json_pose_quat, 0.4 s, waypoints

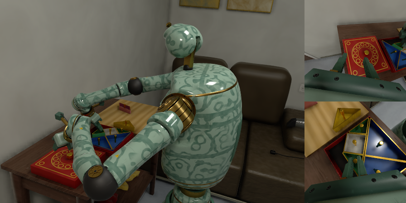R 553 -144 835, -25 -44 -86, -87 49 1, 13. L 531 222 938, 61 -33 -72, -49 -87 -1, 50. Base. Camera -54 1014 1529, 24 -89 -37, -96 -29 6
{"right": {"position": [0.553, -0.144, 0.835], "rotation": [0.228, 0.489, -0.832, 0.130], "gripper": 0.013}, "left": {"position": [0.531, 0.222, 0.938], "rotation": [0.091, 0.896, -0.234, 0.366], "gripper": 0.050}, "base": [0.000, 0.000, 0.000]}

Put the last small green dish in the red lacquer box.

{"right": {"position": [0.551, -0.144, 0.816], "rotation": [0.227, 0.490, -0.832, 0.131], "gripper": 0.000}}
